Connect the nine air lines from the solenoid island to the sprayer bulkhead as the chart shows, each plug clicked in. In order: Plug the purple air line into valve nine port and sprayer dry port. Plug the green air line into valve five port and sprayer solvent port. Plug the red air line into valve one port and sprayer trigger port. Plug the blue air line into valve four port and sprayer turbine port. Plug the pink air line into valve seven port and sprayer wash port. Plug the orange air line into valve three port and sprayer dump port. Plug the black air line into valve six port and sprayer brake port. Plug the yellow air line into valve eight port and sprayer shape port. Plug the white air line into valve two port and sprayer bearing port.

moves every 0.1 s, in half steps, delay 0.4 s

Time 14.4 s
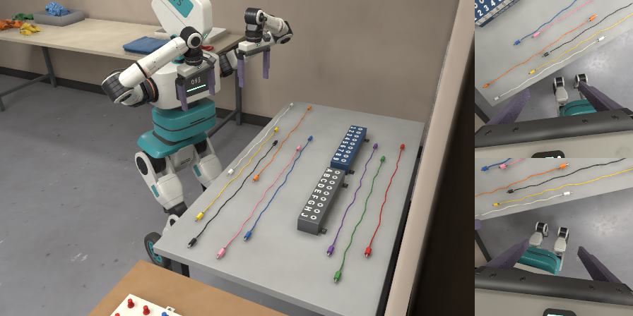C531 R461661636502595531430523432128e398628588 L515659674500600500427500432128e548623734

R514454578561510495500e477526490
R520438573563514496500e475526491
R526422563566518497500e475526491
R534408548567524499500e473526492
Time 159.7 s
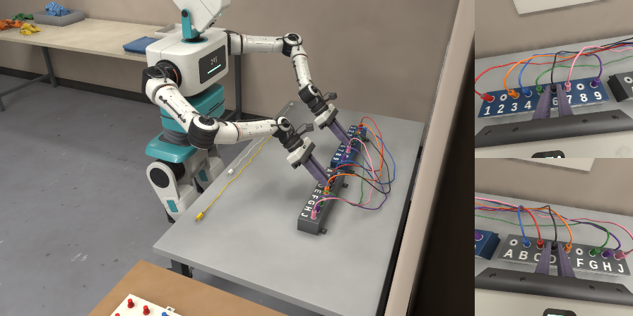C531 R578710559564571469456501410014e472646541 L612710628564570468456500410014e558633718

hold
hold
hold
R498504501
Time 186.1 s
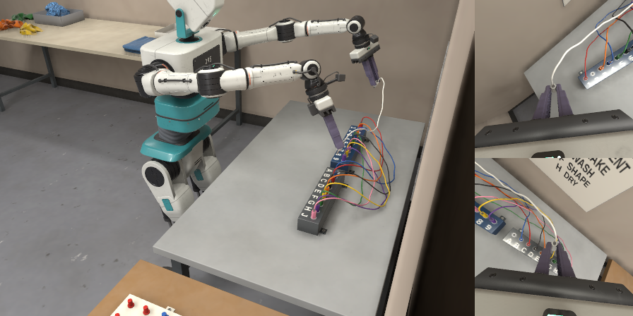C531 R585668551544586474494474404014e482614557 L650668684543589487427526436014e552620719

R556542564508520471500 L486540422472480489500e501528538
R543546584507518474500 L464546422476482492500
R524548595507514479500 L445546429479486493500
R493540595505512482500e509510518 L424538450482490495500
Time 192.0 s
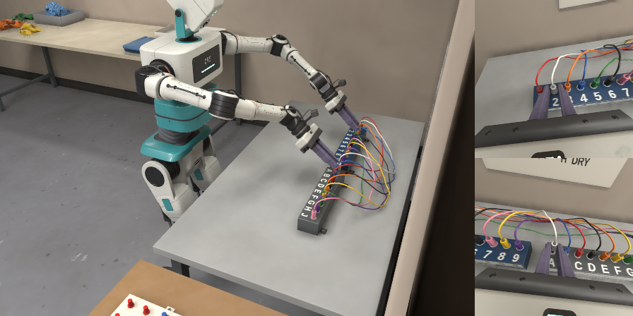C531 R590707583570563466456501410014e488634564 L628710660564570469456500410022e546641742

R502494499
hold
hold
hold
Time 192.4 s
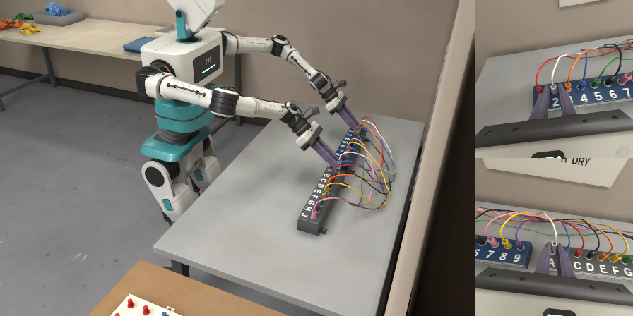C531 R590705583569565467456501410014e488632564 L628710660564570469456500410022e546641742

R500504500
R502508499
R503510501
R501510502499500498500
R498510501
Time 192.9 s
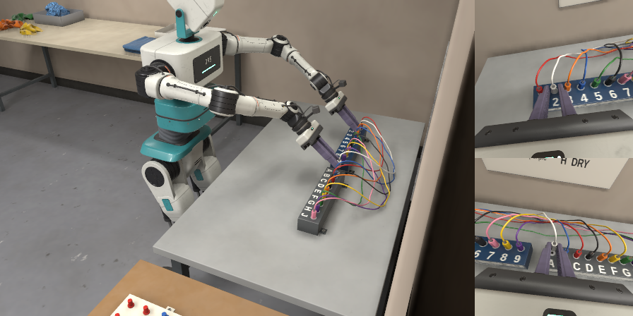C531 R590704583569565467456501410014e488632564 L628710660564570469456500410022e546641742

R500508500
R500508500
R500508500
R498512501
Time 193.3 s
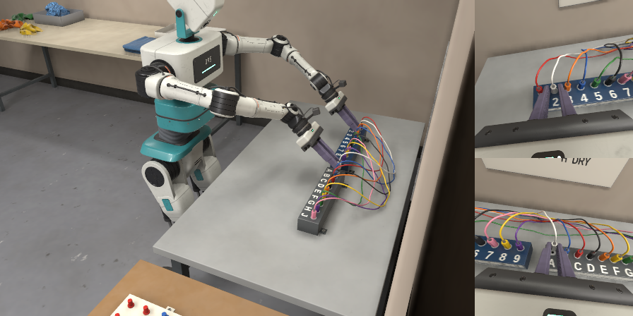C531 R590706583569564466456501410014e488633564 L628710660564570469456500410022e546641742

R498514501
R500516500
hold
hold
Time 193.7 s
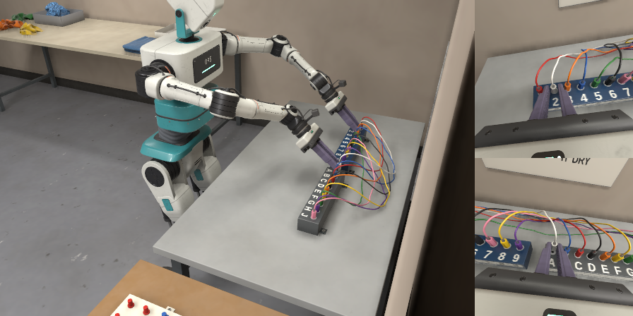C531 R590707583570563466456501410014e488634564 L628710660564570469456500410022e546641742

R498504501
R498496501
R498492501
R498492501
R498498501
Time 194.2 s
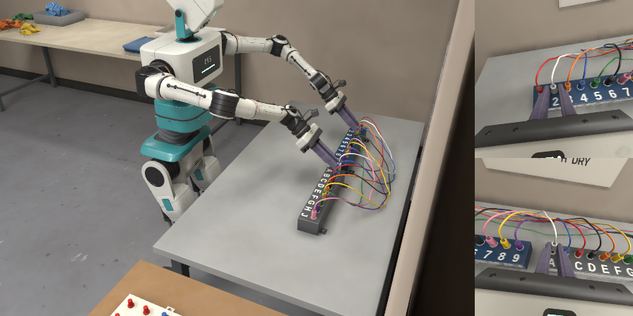C531 R590707583570563466456501410014e488634564 L628710660564570469456500410022e546641742

R498504501
R497506499
R499508498
R500508500
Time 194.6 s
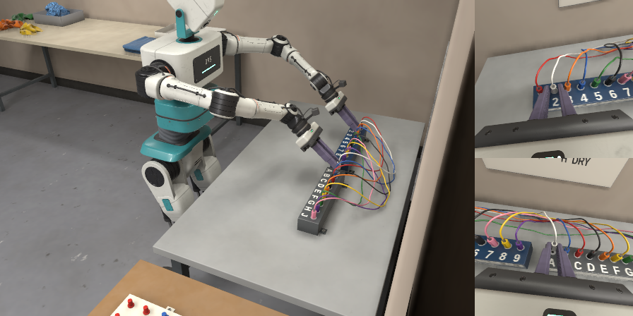C531 R590706583569564467456501410014e488633564 L628710660564570469456500410022e546641742

R501508502
R502508499
R499508498
R499508498
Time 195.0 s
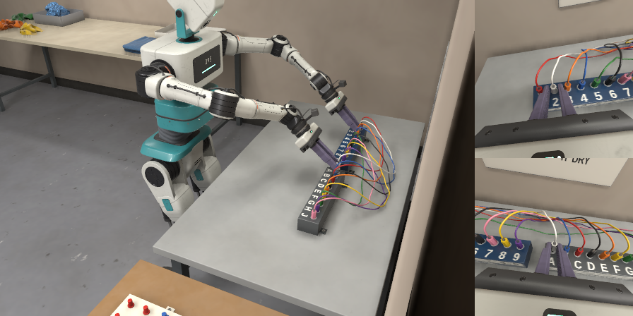C531 R590707583569564467456501410014e488634564 L628710660564570469456500410022e546641742

hold
hold
hold
R499508498
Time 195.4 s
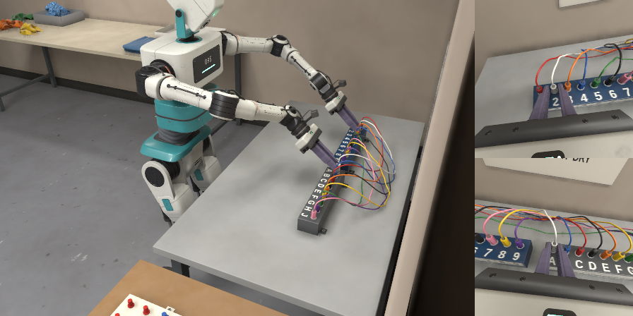C531 R590708583569564467456501410014e488635564 L628710660564570469456500410022e546641742

R499512498e502500504
R499516498e503502505
R499522498e503508505
R499528498
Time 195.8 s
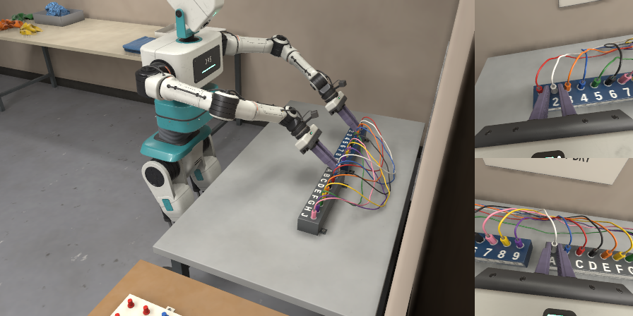C531 R590709583569564467456501410014e488635564 L628710660564570469456500410022e546641742

R499530498
R499526498 L502502499
hold
R499518498
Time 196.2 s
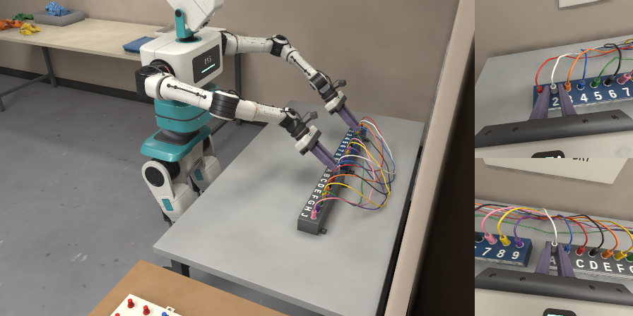C531 R590710583570563466456501410014e489636565 L627710660564570469456500410022e546641742

R499512498
R499504498
R499498498
R499496498
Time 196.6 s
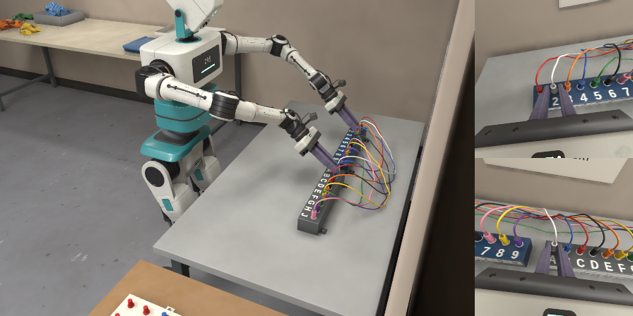C531 R590710583570563466456501410014e489636565 L627710660564570469456500410022e546641742

hold
hold
R499496498500500500514
R499496498500500500508
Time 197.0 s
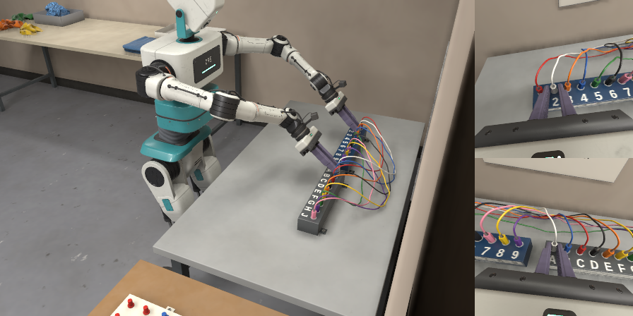C531 R590710583569564467456501410014e488636564 L628710660564570469456500410022e546641742

hold
hold
hold
hold
R492492506 L491492504
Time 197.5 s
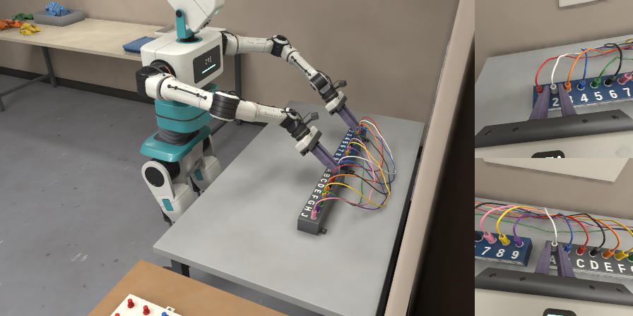C531 R590710583569564467456501410023e488635564 L628710660564570469456500410022e546641742

R474476515 L475474512
R457464512497496504500e487464478 L462460518504504500500e493492521
R443464501492488511500e479452466 L457460526512512501500e483470542
R438472488488482517500e469450459 L456470528518520500500e484462537
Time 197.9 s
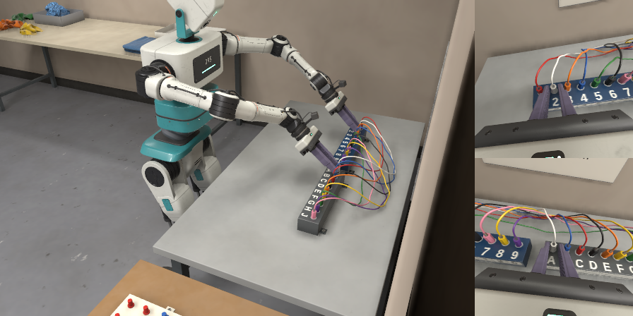C531 R589709583569564467456501410022e488635564 L627710661564570469456500410022e546641743

R438482479486478520500 L464478527522524500500
R443486474484474521500 L469486524526526503500
R448490472485474523500 L472490525526528503500
R450492471485474523503 L473492522525528501503
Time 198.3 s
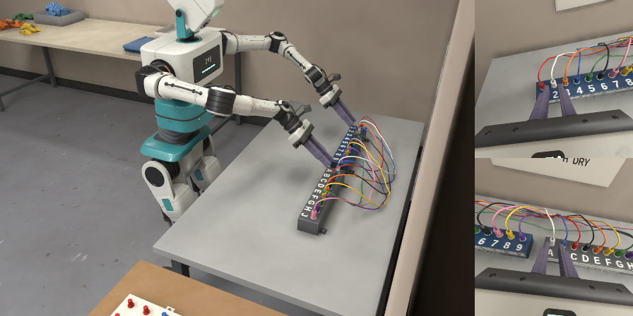C531 R577702584567567469464494407022e483626556 L618701666562573469448508415022e542635751

R450492471485474523500e467458478 L476492523525526501500
R450492471485474523505 L477492522525526501505
R452492470484476521500 L477492522525526501500
R452494470484476521500 L477492522525526501500
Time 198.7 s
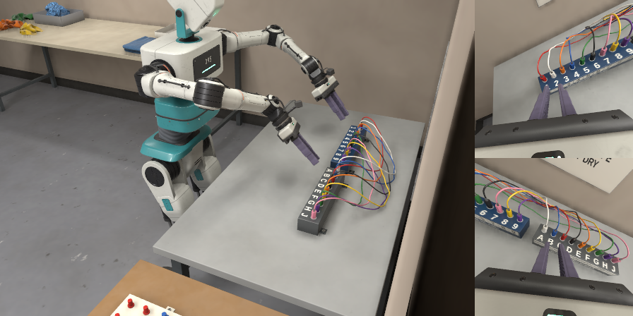C531 R566699579562573473482479404022e475617549 L612699671556578471434521428022e540631756

R452494470485474523500 L477492522525526501500
R454492469485474523500 L479492521525526501500
R454492469484476521500e468486485 L479494521527526500500
R453494467484476521503e466496481 L477494522527526500503
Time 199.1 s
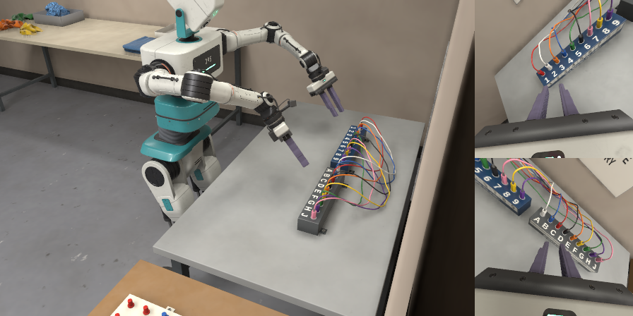C531 R554697571554581475509465407027e467609544 L606697676549584477420534451027e539629758

R453494467485474523500 L477494522525524501500
R453492467484474521504e468494485 L480492523525524501504
R450492466482474522500e466504481 L480494523525526501500
R452492466484474521505 L480492523525526501500
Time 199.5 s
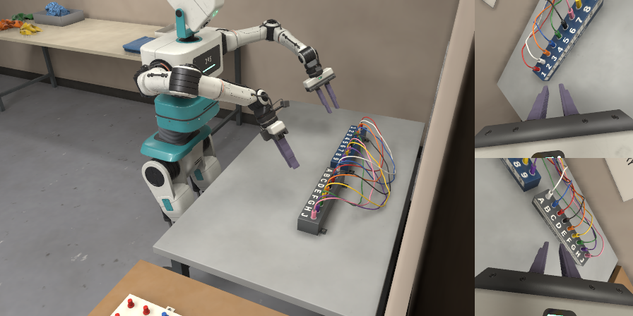C531 R545696565546585475530459414027e459606540 L602695680545588484413540473027e538627758

R452494466485476523500 L480494523525526501500
R452494466484476521500e473498491 L480494523525526501500
R455492467484474521500e470504488 L480492523525526501500
R452492466484474521500e473506491 L479492521525526501503
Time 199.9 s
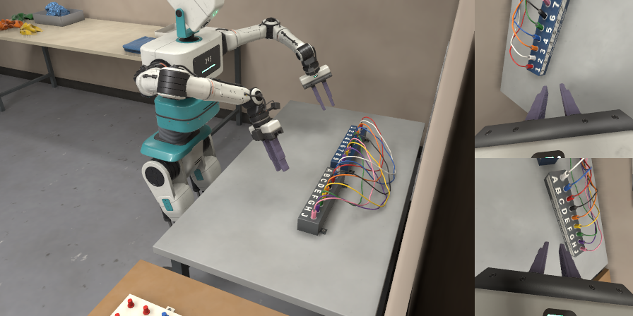C531 R532694557536589472557456430033e451605536 L597693686542590493410543502031e537625759

R452492466484476521500e473504491 L482492522525526501500
R454490465484476521503e474502493 L482492522525526501504
R454490465484474521500e471506492 L480492523525526501500
R454492465485474523504e473510491 L480492523525526501500
